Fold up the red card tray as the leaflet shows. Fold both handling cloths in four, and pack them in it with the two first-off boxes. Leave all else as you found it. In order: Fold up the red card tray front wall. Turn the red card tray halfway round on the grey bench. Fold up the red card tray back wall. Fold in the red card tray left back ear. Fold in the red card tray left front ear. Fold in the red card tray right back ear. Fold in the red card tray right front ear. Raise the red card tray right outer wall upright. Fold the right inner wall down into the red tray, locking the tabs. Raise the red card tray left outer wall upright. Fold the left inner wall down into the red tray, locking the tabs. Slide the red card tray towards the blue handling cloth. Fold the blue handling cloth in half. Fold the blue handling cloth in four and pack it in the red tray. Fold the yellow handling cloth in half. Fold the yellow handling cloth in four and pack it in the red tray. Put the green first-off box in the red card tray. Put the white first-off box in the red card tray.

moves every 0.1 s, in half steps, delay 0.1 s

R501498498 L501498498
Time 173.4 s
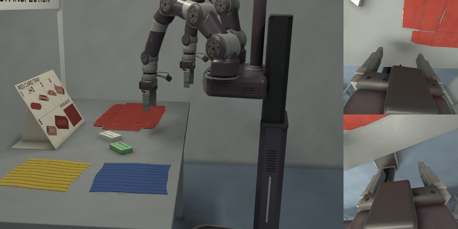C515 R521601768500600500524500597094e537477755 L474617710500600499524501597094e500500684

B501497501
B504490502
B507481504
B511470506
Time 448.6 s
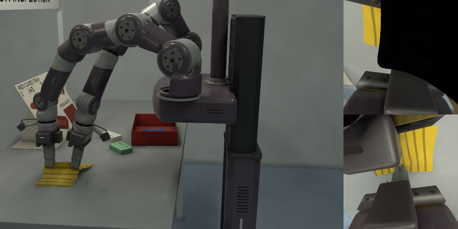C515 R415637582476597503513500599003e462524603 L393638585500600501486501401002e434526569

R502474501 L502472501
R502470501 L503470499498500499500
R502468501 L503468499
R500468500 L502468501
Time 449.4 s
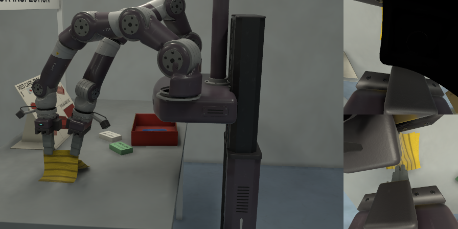C515 R415626582476597503513501599003e464515604 L393627585500600500486500401002e436517568

L500498500
hold
hold
hold
R503486499 L503486499
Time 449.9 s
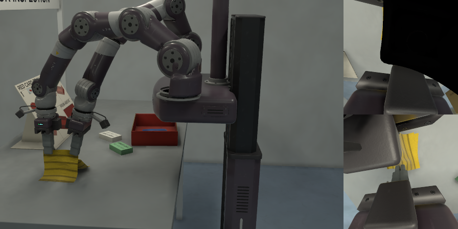C515 R415626582476597503513500599003e464515604 L393627585500600500486500401002e436517568

R503472499 L503474499
R502464501 L502464501
R502462501 L504462502
R502458501 L502458501
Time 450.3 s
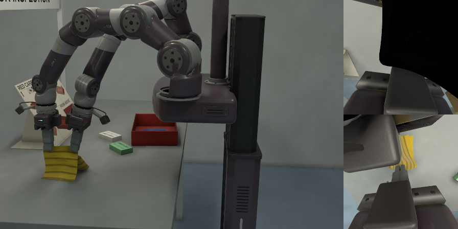C515 R415621582476597503513501599003e465511605 L393622584500600500486500401002e437513568

R502456501 L502454501
R502454501 L502452501
R502452501 L503452499
R502454501 L503454499
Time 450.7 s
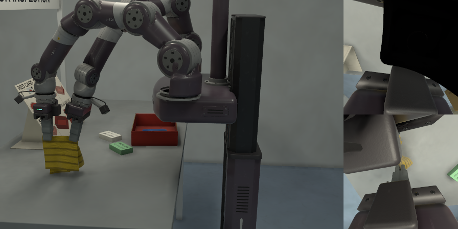C515 R415612582476597503513501599003e467504606 L393613585500600500486500401002e439507567

R503456499 L503456499
R500458500 L502458501
R500460500 L502458501
R502464501 L502464501
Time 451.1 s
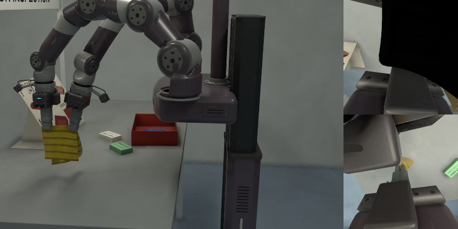C515 R415603582476597503513501599003e470498608 L393604584500600500486500401002e442500566

R503470499 L502470501
R503482499 L502482501
R502492501
L503498499
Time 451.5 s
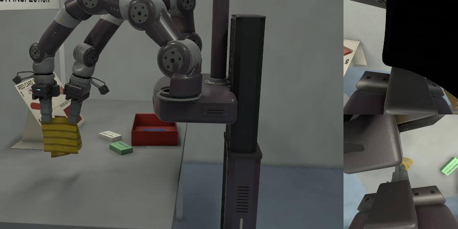C515 R415597582476597503513501599003e472494609 L393598585500600500486500401002e444497565

hold
hold
hold
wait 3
B498497500
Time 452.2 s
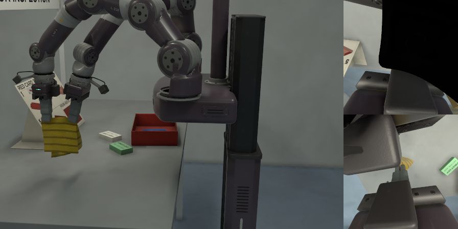C515 R415597582476597503513501599003e472494609 L393598584500600500486500401002e444497565

B494490501
R504498502 B490483501
R506498505500500500500 B485476501
B481469501
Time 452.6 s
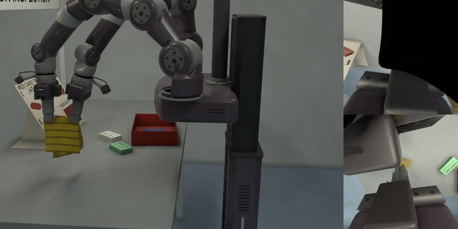C515 R417597585476597503513500599003e474494613 L395598587501600500486500401002e446496568

B478463502
R503496503 B475458503
B472453503
B469449503
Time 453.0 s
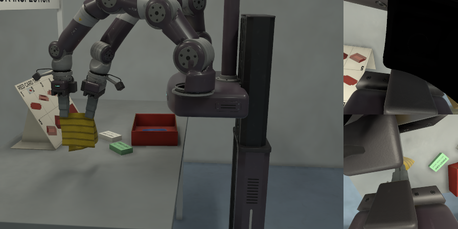C515 R428597599476597503513500599003e484494627 L406598601500600500487500401002e457496583

R503498503 B467445503
B465443503
B463439503
B463438503
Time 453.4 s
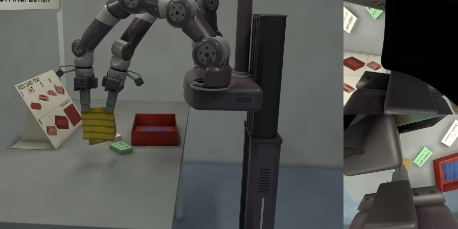C515 R443597620476597503512500599003e499494648 L421598622500600500488500401002e472497604

B463438503
B463438504
B463439504
B465443503
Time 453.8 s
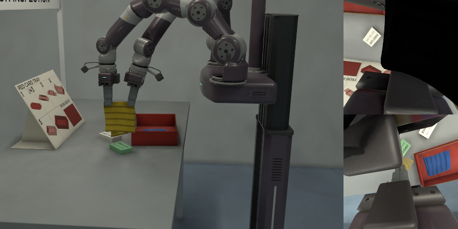C515 R461597645476597502511500599003e517494674 L439598647500600500489500401002e490497629

B467445503
B468447503
B471453502
B474457502
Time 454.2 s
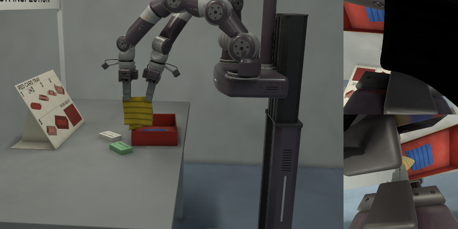C515 R476597667476597502510500600003e532494696 L454597669500600500490500401002e505497651

B478463502
B481469502
B485476501
B489482501
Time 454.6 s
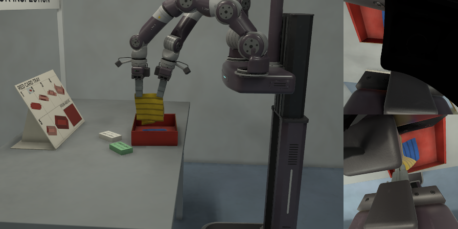C515 R487597683476597502509500600003e542495712 L465597684500600500490500400002e516497667

B494489501
hold
hold
hold
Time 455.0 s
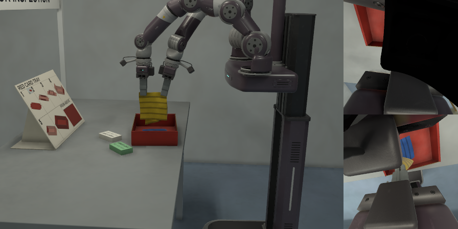C515 R490597688476597502509500600003e546494717 L469597689500600500491500400002e520497672

hold
hold
hold
hold
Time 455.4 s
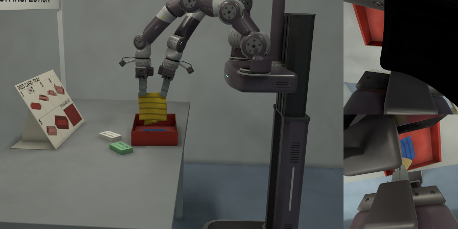C515 R490597687476597502509500600003e546494717 L468598688500600500491500400002e520497671

hold
hold
hold
hold
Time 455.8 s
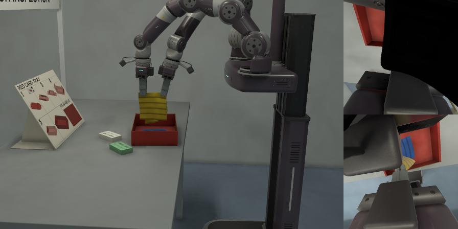C515 R490597687476597502509500600003e546494717 L468598689500600500491500400002e520497672

hold
hold
hold
hold
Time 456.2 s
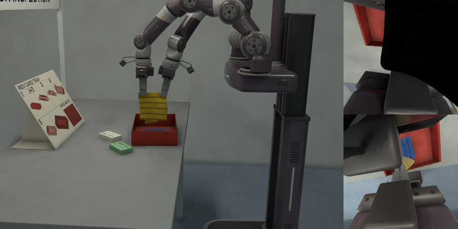C515 R490597687476597502509500600003e546494717 L468598689500600500491500400002e520497672

hold
hold
hold
R505500509500498500500 L505500509500498500500
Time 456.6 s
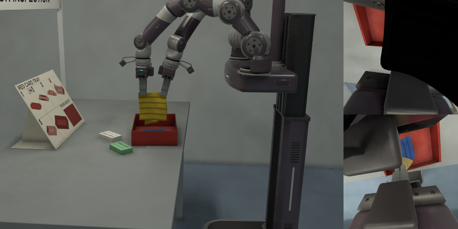C515 R490597687476597502509500600003e546494717 L468598689500600500491500400002e520497672

R505502518500496500500 L505502518500496500500
R506504525500494500500 L504504524500494500500
R505504527500494500500 L505506527500494500500
R505506528500496500500 L505506527500494500500
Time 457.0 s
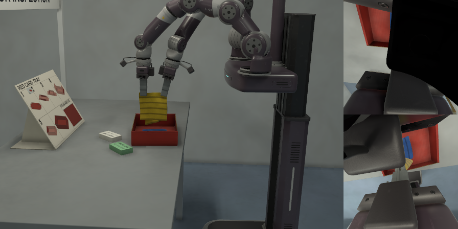C515 R491597690476597501506500600003e546494719 L469598692501600500493500400002e520498673

R506506529500494500500 L507506527501492503500
R507506532502494501500 L506506529501492503500
R507506534502494501500 L507506532500492500500
R507508534500494500500 L506510531500494500500
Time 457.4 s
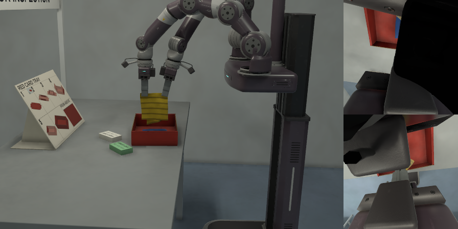C515 R491599697476597500502500600003e546493722 L469600698500600500499500400002e520499677

R507510534500494500500 L506514531500496500500
R505514533 L504516530
R504518530 L505518528502498501500
R504522530 L502520529
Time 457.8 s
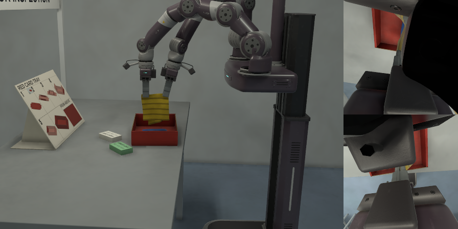C515 R492602704476597500498500600003e546493725 L470603704500600499502499400002e519503681

R505522528 L503522528
R504524526 L503524523
R502526519 L504528515
R501530507 L502530501
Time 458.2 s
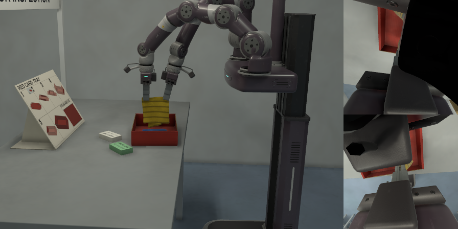C515 R492607710476597500498500600003e544495727 L470608710500600500502500400002e519508685

R502532495 L502530490
R502528481 L502528481
R503522475 L503522475
R503520475 L502518472
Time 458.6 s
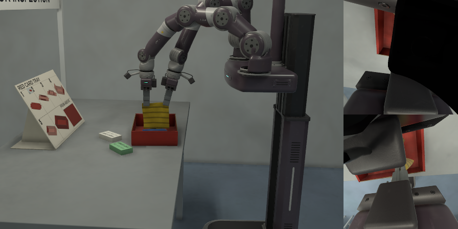C515 R492614710476597500498500600003e542500726 L470615709500600500502500400002e517512685

R503520475 L502518472
R503520475 L502518477
R503518475 L502518477
R504516477 L502516477
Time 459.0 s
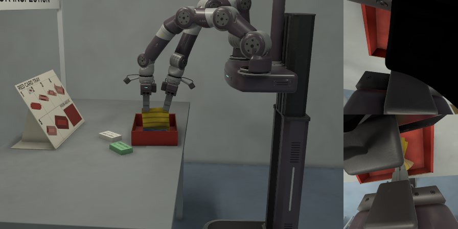C515 R492618704476597500498499600003e541505722 L471619704500600500502500400002e516513682

R503514479 L503514479
R502514481 L504514482
R501512483 L503512484
R503508488 L502506490
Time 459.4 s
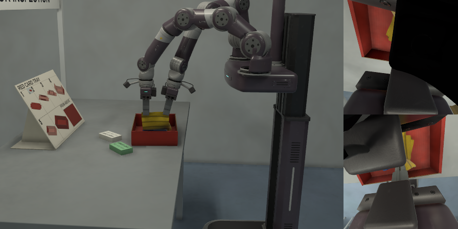C515 R493622700476597500498499600003e540508720 L471623699500600501502501400002e515515680

hold
R502498501
L502498501
hold
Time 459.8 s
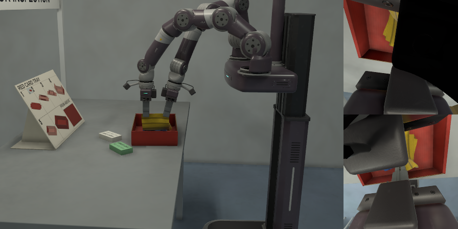C515 R493623698476597500498500600003e540510719 L471624698500600500502500400002e514515680

hold
R502502490 L502502490
R503506479 L503506479
R502508472 L502510472
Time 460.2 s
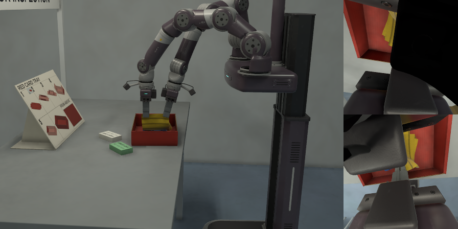C515 R493624697476597500498500600003e540510718 L471625697500600500502500400002e514515679

R501510470 L501510470
R503512469 L502512468
R503514469 L502514468
R503516470 L503516469
